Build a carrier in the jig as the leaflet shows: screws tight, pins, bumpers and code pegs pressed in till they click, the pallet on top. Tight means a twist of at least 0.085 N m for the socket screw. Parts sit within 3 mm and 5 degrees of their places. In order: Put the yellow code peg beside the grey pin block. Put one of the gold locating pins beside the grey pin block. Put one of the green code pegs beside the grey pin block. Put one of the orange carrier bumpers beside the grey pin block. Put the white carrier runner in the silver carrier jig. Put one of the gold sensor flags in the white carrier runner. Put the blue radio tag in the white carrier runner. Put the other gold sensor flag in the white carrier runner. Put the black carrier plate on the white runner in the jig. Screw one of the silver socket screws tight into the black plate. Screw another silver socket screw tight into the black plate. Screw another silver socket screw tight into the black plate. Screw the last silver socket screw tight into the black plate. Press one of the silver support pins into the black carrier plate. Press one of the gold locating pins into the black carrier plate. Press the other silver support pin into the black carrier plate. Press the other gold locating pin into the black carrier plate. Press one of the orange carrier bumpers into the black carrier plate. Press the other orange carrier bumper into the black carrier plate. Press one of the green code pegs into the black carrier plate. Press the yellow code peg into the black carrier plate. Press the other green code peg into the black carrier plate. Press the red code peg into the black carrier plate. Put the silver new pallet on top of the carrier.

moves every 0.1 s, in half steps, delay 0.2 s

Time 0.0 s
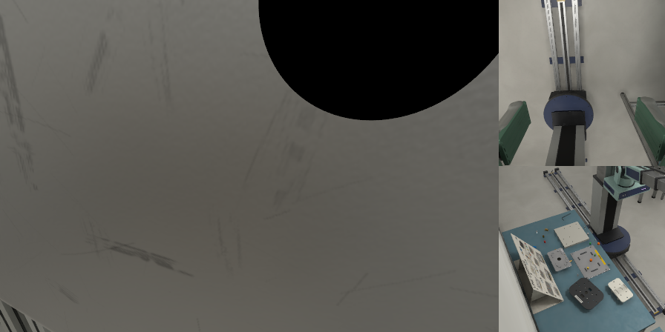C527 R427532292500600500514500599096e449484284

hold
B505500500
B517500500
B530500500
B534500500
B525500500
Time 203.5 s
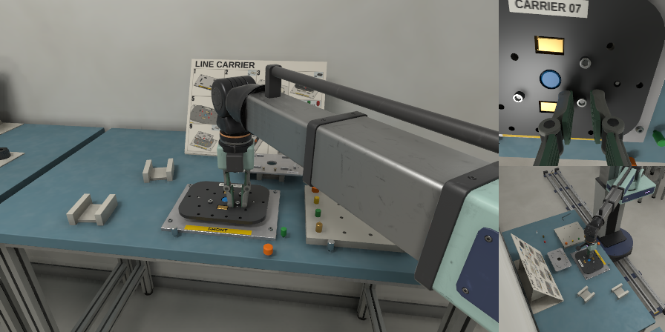C527 R494596397500600500600500496017e506539375

R500500500498356499500
R500500500500354500500
R500500500500354500500
R500500500500354500500
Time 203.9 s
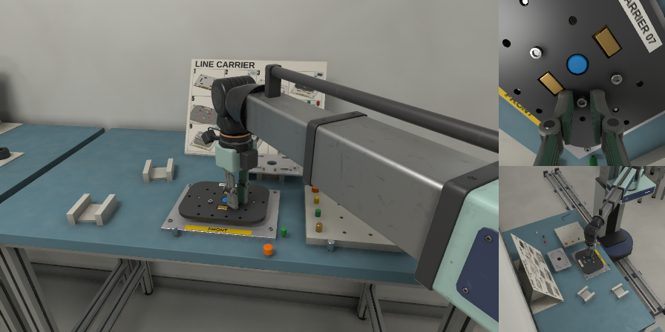C527 R494596397500600500563500578017e506539375

R500500500500356500500
R500500500500356500500
R500500500500356500500
R500500500500354500500
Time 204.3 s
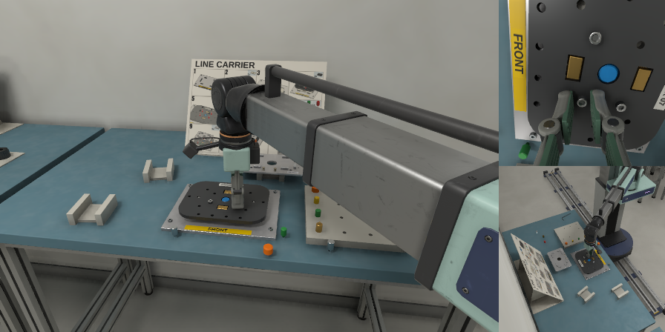C527 R494596397500600500484500599017e506539375

R500500500500354500500
R500500500500354500500
R500500500500354500500
R500500500500364500483
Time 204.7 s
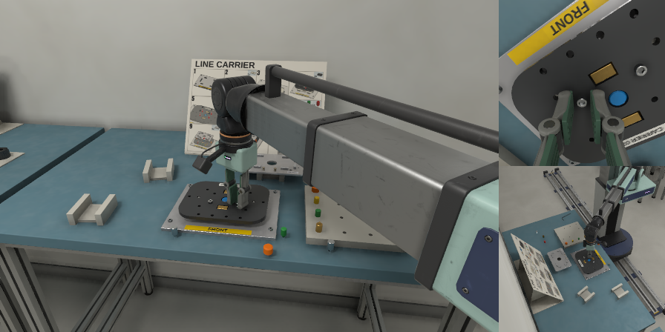C527 R494596397500600500422500563017e506539375

R500500500500404500500
R500500500500458500500
R500500500500530500500
R500500500500588500500
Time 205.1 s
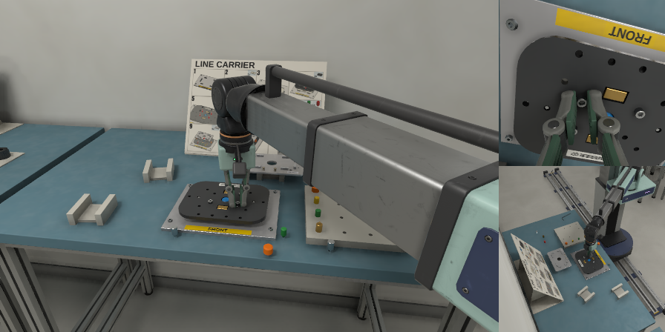C527 R494596397500600500402500481009e506539375

R500500500500626500500
R500500500500640500500
R500500500500644500500
R500500500500644500500
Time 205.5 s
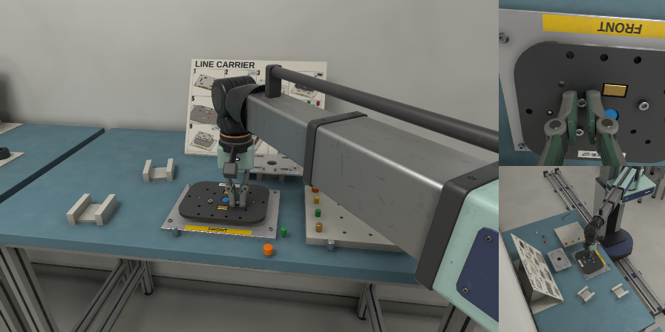C527 R494596397500600500401500514009e506539375

R500500500500644500500
R500500500500644500500
R500500500500646500500
R500500500500646500500
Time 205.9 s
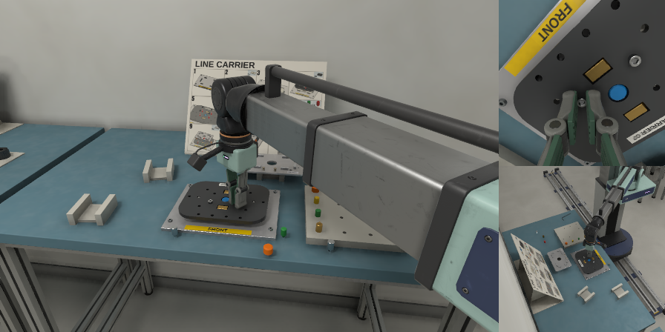C527 R494596397500600500443500582009e506539375

R500500500500646500500
R500498500500646500500
R500498500500646500500
R500498500500644500500
